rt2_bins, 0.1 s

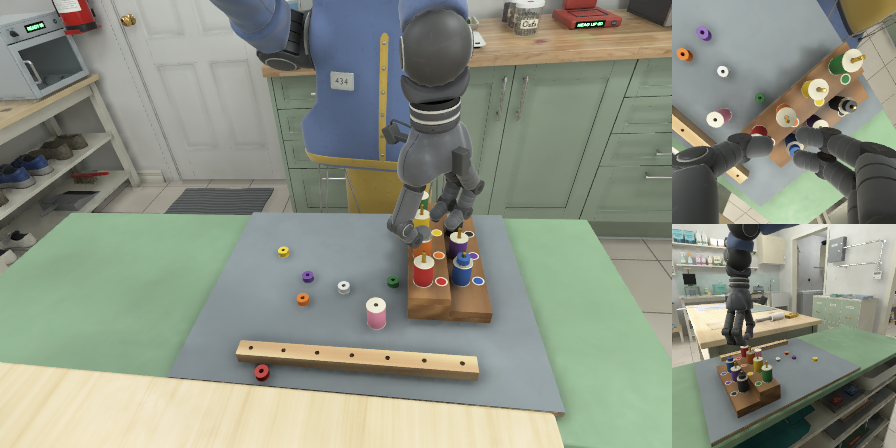R 608 236 134, -7 5 -100, -83 56 8, 24, tips 0 -24 159, 15 22 160, -15 22 160. Camera 1079 272 509, -73 -30 -61, -32 94 -9

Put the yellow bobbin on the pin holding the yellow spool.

0 127 110 125 128 127 116 215 128 128 128 128 128 128 128 128 128
